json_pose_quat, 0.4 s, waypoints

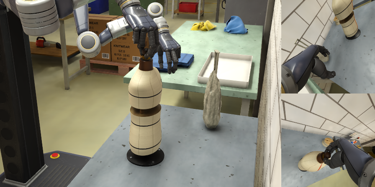R 531 -164 365, 0 0 -100, 83 -56 0, 15, tips 15 31 124, 24 62 125, 6 61 125, -10 43 55, -22 42 51. L 511 160 210, 6 -6 -100, -69 71 -9, 66, tips 15 -6 124, 24 -87 126, 6 -87 125, -10 -40 66, -21 -39 60. Base. Camera 844 -1123 659, -30 87 -39, 95 33 0
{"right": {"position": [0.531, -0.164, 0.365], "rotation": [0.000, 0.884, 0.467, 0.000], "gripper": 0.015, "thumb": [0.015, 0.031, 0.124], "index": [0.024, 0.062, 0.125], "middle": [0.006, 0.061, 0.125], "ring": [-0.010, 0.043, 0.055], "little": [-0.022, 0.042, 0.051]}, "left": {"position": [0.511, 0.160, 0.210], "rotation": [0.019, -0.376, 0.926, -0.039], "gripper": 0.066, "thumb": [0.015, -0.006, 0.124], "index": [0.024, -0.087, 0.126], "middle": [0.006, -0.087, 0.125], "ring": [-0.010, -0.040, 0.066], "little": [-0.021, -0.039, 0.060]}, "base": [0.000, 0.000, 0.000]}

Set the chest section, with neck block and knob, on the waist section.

{"right": {"position": [0.532, -0.166, 0.364], "rotation": [0.000, 0.889, 0.458, 0.000], "gripper": 0.000, "thumb": [0.016, 0.048, 0.118], "index": [0.022, 0.053, 0.122], "middle": [0.005, 0.051, 0.121], "ring": [-0.010, 0.044, 0.055], "little": [-0.021, 0.041, 0.052]}, "left": {"index": [0.024, -0.088, 0.126], "middle": [0.006, -0.088, 0.125], "little": [-0.021, -0.040, 0.060]}}
